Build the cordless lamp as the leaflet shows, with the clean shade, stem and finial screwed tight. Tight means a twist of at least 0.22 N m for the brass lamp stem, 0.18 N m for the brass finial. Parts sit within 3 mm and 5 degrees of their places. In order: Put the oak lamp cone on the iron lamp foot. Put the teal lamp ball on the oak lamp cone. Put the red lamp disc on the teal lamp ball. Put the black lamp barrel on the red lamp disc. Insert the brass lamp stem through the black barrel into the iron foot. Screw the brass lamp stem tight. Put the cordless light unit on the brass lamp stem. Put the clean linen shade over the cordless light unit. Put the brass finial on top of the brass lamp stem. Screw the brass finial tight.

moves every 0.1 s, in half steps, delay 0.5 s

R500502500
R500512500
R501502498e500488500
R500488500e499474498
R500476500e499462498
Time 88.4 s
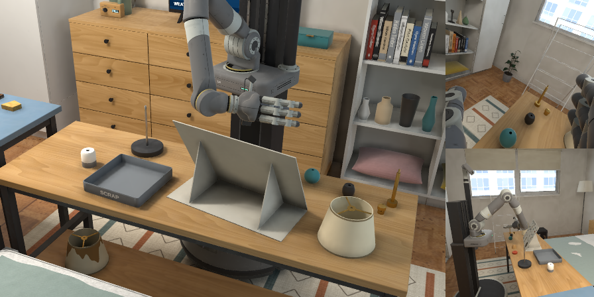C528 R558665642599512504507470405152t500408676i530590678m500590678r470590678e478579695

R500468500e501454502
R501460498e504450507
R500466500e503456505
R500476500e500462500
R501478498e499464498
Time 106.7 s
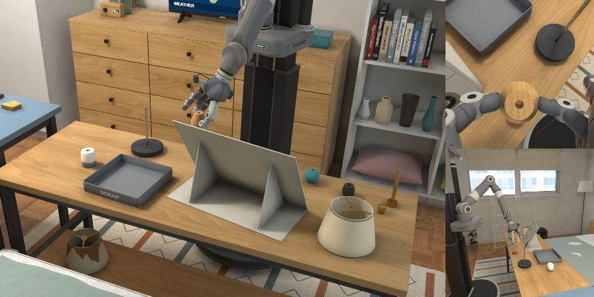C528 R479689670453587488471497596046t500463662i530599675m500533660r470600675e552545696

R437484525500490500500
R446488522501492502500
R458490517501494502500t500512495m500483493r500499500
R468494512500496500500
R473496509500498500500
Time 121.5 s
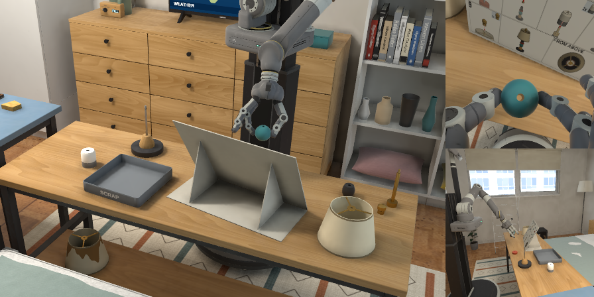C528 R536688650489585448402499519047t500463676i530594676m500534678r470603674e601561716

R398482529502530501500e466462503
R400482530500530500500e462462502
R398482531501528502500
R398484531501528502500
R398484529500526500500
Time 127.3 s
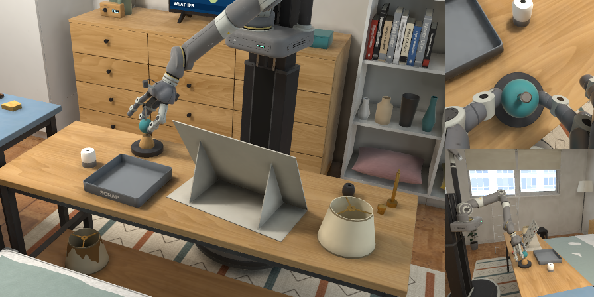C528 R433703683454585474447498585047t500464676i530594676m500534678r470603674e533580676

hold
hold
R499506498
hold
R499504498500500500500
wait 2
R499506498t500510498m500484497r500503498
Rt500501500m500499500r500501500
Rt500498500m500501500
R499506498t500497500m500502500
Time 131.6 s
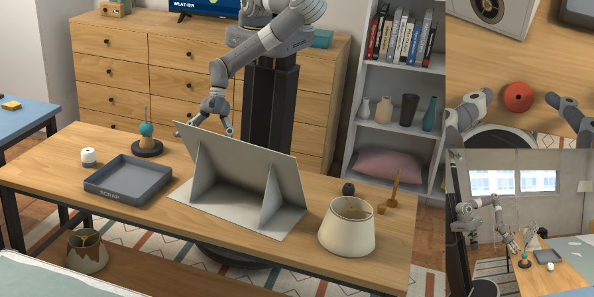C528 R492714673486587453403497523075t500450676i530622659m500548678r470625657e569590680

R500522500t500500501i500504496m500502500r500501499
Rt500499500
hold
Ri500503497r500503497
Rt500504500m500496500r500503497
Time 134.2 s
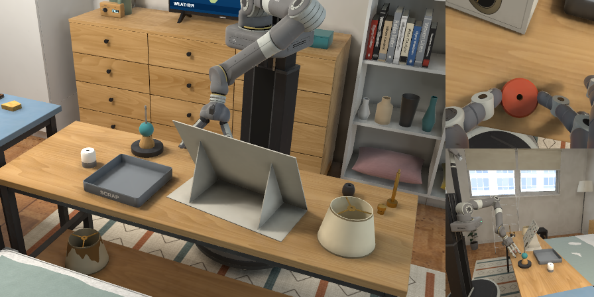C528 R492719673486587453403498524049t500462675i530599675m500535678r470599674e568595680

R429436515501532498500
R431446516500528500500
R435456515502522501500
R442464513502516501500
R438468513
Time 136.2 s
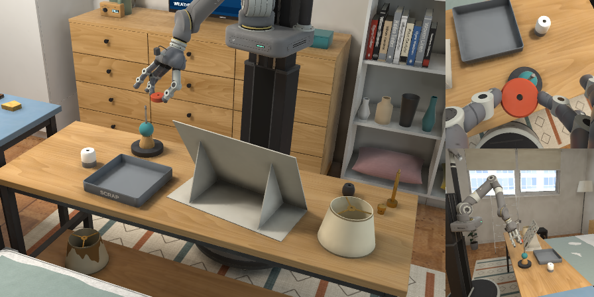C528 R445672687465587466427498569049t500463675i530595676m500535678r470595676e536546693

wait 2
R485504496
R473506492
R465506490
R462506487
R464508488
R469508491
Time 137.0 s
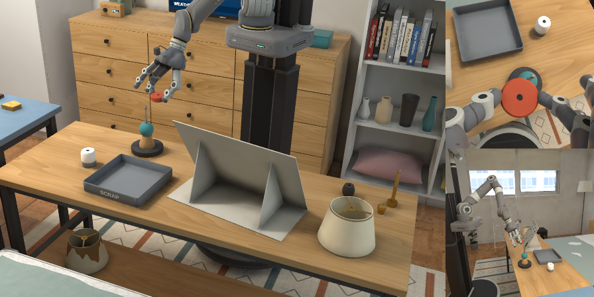C528 R445672687465587466427498569049t500463675i530595676m500535678r470595676e536546693

R475508493
R483510495
R489510495
R495510496
R497510497
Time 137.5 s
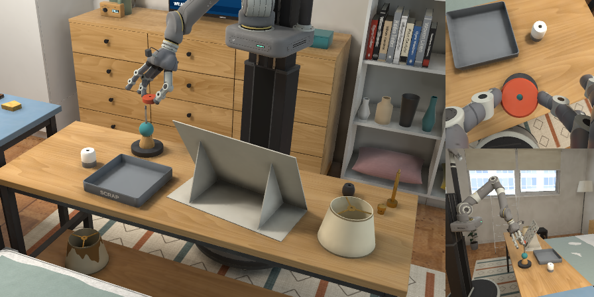C528 R437673685465587466427498569049t500463675i530595676m500535678r470595676e529549691

R497510497
R497512497
R497512497
R497512497
R497512497
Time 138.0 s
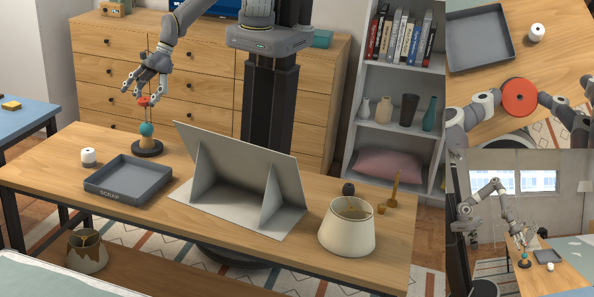C528 R433675684465587466427498569049t500463675i530595676m500535678r470595676e526552689

hold
hold
R498504499
hold
R497506497
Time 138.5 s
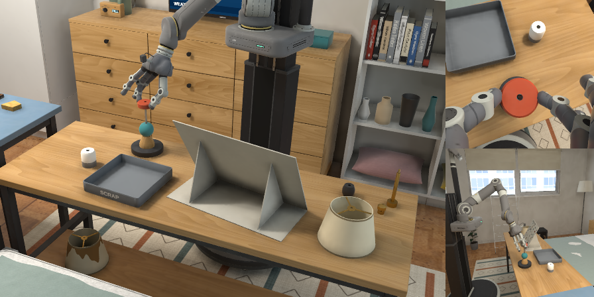C528 R433678684465587466427498569049t500463675i530595676m500535678r470595676e526554688

R497524497
R497546497
R497560495
R497562497
R498548499
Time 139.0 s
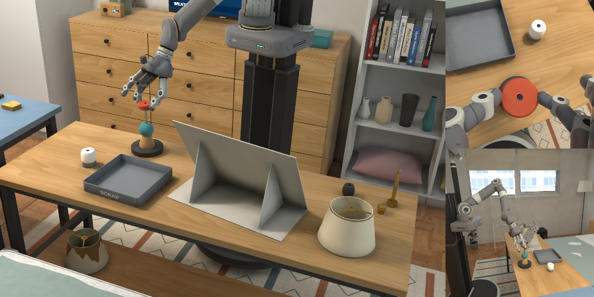C528 R433679684465587466427498569049t500463675i530595676m500535678r470595676e526555687

R499532498
R499518496
hold
hold
Rt500514497m500477494
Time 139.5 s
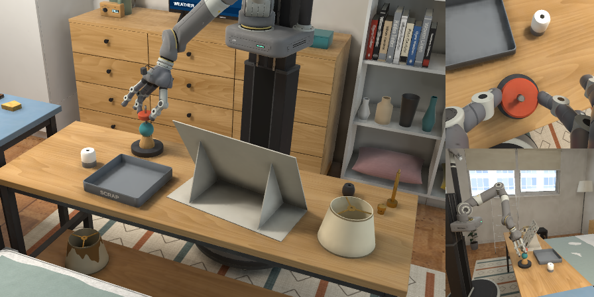C528 R433691684465587466427498569049t500463675i530595676m500535678r470595676e523565682

Rt500505499m500492498
Rt500499500m500501500
Rt500498500m500502500
Rt500497500m500503500
Rt500496500m500503500
Rt500493500i500514492m500506500r500514492
Ri500517491r500517491
Rt500496500i500517490r500519488
Ri500514490r500516489
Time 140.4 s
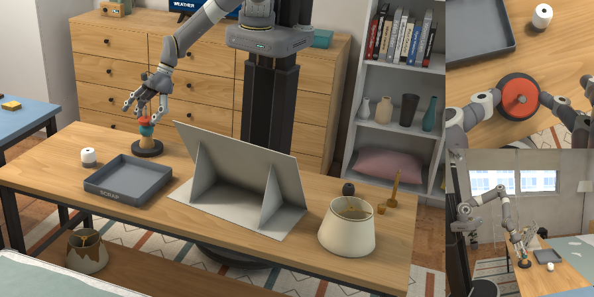C528 R433695684465587466427498569054t500460676i530595676m500538678r470595676e522569680

R499498498t500503500i500514489m500497500r500514489
R499474498500496500500t500507500i500508494m500489499r500506495
R501446496500492500500t500503500i500506495m500497500r500503497
R512424493500488500500t500510499i500500501m500487498r500501499
R524412490500484500500t500499501i500502498m500504501r500505496
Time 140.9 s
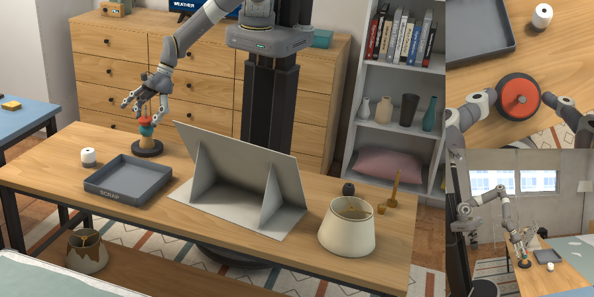C528 R433695684465587466427498569066t500454675i530612667m500543678r470613666e522569680

R540412482500480500500
R555422476500478500500t500496500m500507501r500503497
R571438468498476499500t500498500
R583454464498474499500
R590470461500474500500
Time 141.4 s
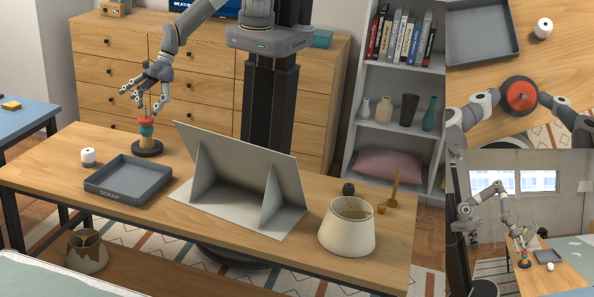C528 R435681683467587463423497563049t500461675i530623658m500533677r470621661e525559685

R593482460498474499500
R593492458498474499500
R593498458498474499500e555456568
R595504459498472499500e553464561
R596510457498472499500
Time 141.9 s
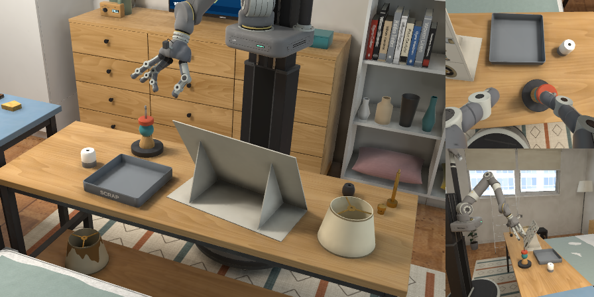C528 R455662676475586456411497545059t500458676i530625657m500540678r470624657e538537701

R596516457498472499500
R593518458496472499500
R593520458496472499500
R591522457496472501500
R593526458496472499500
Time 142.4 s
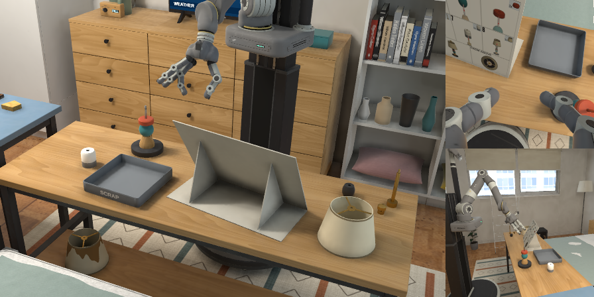C528 R482661665487585450402497521060t500457676i530625657m500540678r470624657e552531710

R593528458498474499500
R591530457498476499500
R593532460496476499500
R593534460496476499500
R591536459498476499500
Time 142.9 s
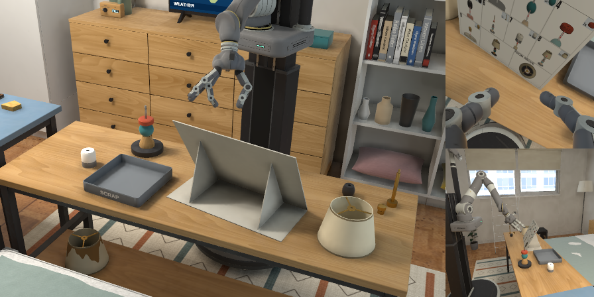C528 R510666654500584446400497495060t500457676i530625656m500540678r470624657e562533712

R589536459499478498500
R588536461499482498500
R586536462498486499500
R586536462498490499500
R590540463
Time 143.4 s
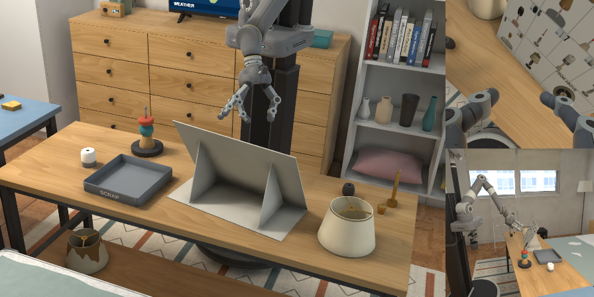C528 R536674644513583446404497472060t500457676i530625656m500540678r470624657e573540710

R590542461
R592544462
R592544462
R588544463
R588546463
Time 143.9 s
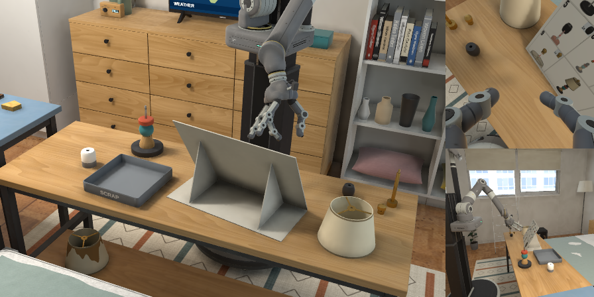C528 R561684634521582447409497459060t500457676i530625656m500540678r470624657e584549708

R583544465
R573540469
R562536474
R554534478
R543530481
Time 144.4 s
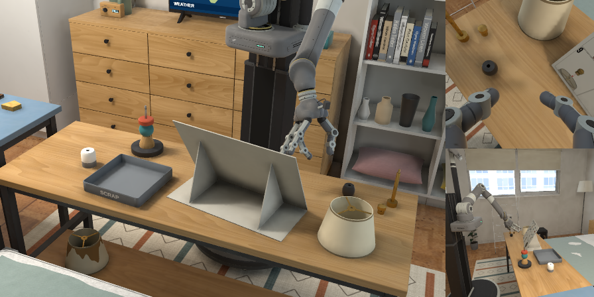C528 R586696624522582448409498459060t500457676i530625656m500540678r470624657e595561709

R535528485
R525520486
R515518490
R508510494
hold
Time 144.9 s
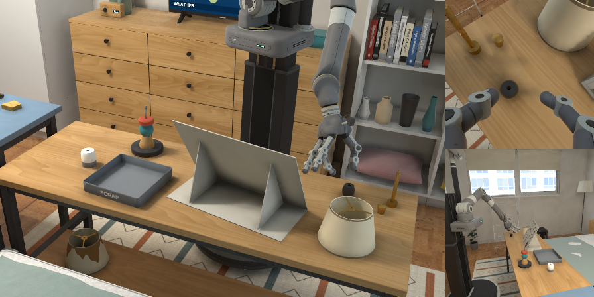C528 R605705617521582447409497459060t500457676i530625656m500540678r470624657e600571708

hold
hold
hold
R499504498
hold
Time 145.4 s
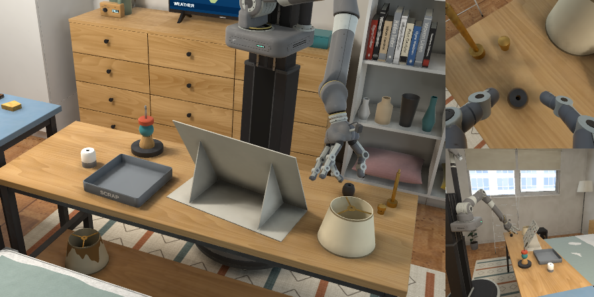C528 R610709615521582447409497459060t500457676i530625656m500540678r470624657e601576707

R501504496
hold
R499504498
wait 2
R501522498t500503500i500500501m500496500
R499540498t500509499i500497503m500487498r500496504
R499550496t500504499i500499501m500495499r500500501
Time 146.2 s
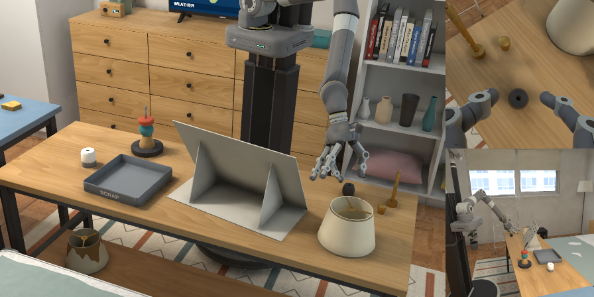C528 R610709615521582447409497459060t500457676i530625656m500540678r470624657e602576707

R501548498t500499500m500502500r500501499
R501540498i500502499m500506501
R499530498
R499518498t500499500r500503497
hold
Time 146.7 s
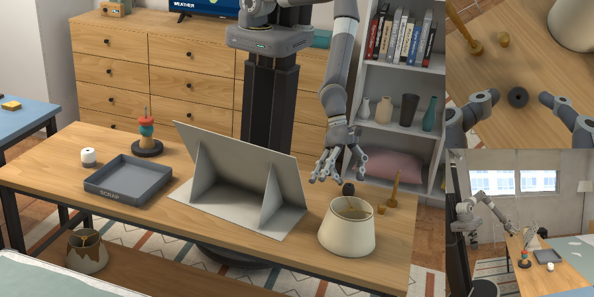C528 R610714615521582447409497459052t500460676i530624657m500536678r470624658e603580707

hold
hold
hold
hold
R501502498
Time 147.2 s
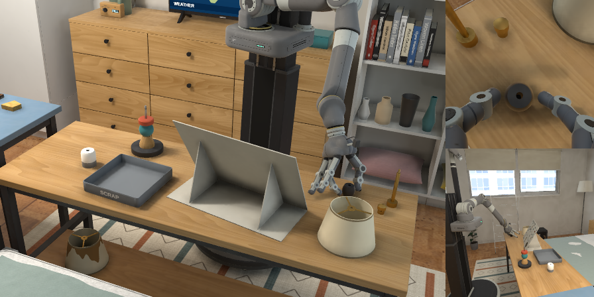C528 R610723615521582447409497459054t500460676i530624658m500538678r470622659e605589706

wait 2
Rt500504500m500496500r500503498
Rt500512500m500488500
hold
Rt500511500m500490500
Rt500504499i500500499m500493498r500499501
Rt500510496i500497502m500482493r500494505
Rt500517493i500494505m500471488r500493506
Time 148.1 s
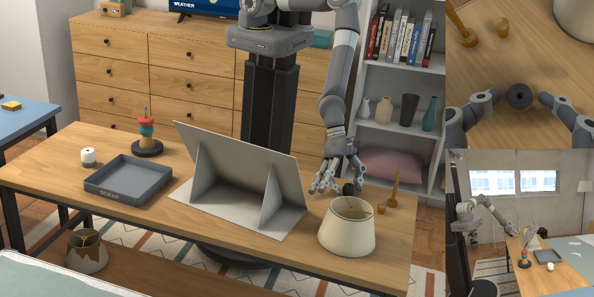C528 R610722615521582447409497459053t500460676i530623658m500537678r470623659e605589706

Ri500494505r500492506
Rt500519494i500495504m500471489r500492506
Ri500495503r500492506
Ri500496503r500492505
Ri500497502r500492505
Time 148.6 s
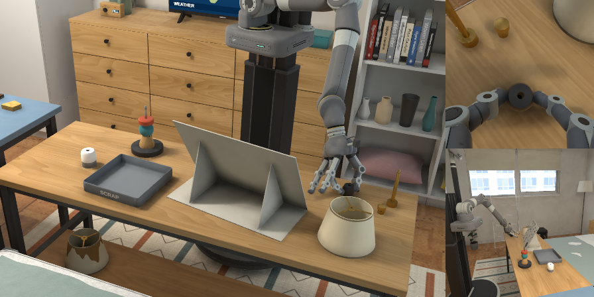C528 R610722615521582447409497459036t500469676i530619662m500528678r470623659e605589706

Ri500496503r500492505
R499500498i500498501r500492505
R499484498r500492504
R494464498
R477444508i500497502r500495502
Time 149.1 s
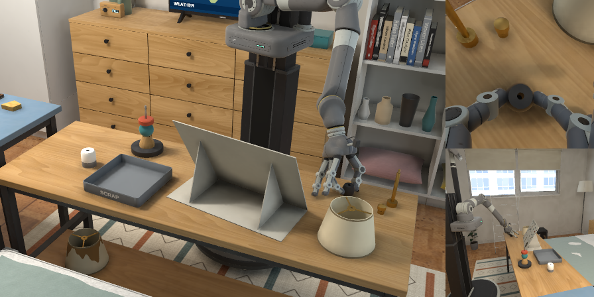C528 R610723615521582447409497459034t500470675i530610669m500528677r470610668e605589706

R456434516
R435436523
R419444529
R410454532i500501499r500499501
R405460533
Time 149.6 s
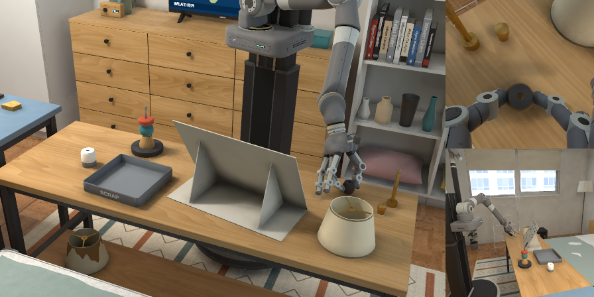C528 R610718615522582447409497459034t500470675i530607671m500528677r470598675e604585707

R403464535500502500500
R402468536500504500500i500498501
R402472536502512501500
R403474535502522501500i500496502
R403476535500528500500
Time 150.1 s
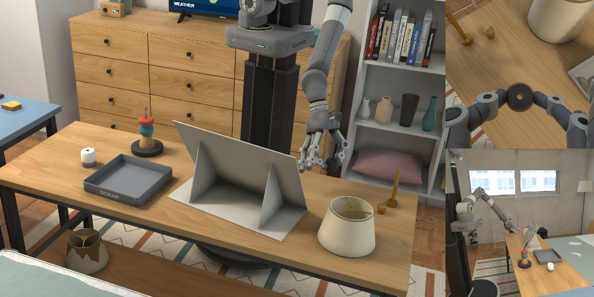C528 R591701622521582447409497459034t500470675i530604673m500528677r470596676e600569710

R402478536500530500500
R402480536502532501500i500497501
R403480535500534500500
R402482536500536500500i500497501
R404482537502536501500i500496501
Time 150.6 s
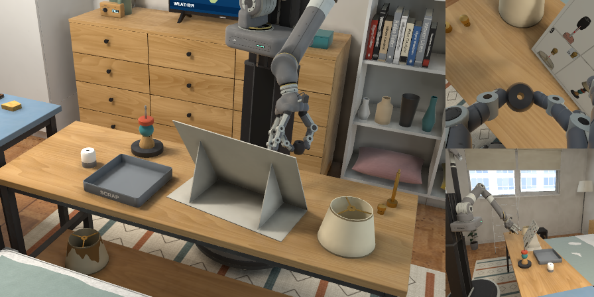C528 R565692633516582445405497468034t500470675i530602673m500528677r470595677e594559710

R403482535502538501500e494462529
R403486535499538502500e495468526
R405486533499538502500e495472524
R407486534502538501500
R407488534502536501500
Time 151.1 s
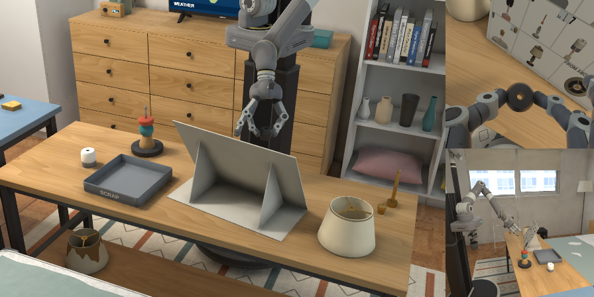C528 R538685644499582443400498499034t500470675i530598675m500528677r470595677e589553710

R405488533499536502500
R405488533499538502500
R405488533502538501500
R403488535502538501500e472470511
R401490534502536501500e470472510
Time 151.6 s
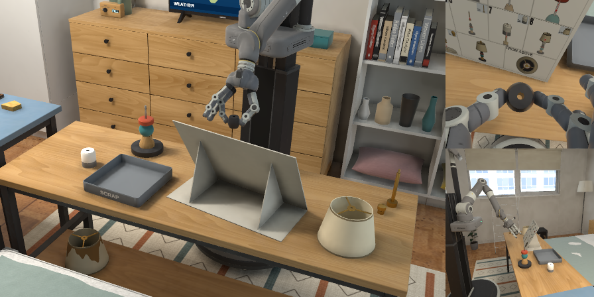C528 R511680654479582447406498534034t500470675i530594676m500528677r470595677e581548707

R403490535501534502500e466476509
R403490533499534502500e464474508
R410490530500530500500e466476509
R417492528502526501500e472480511
R427494523502522501500e478480512
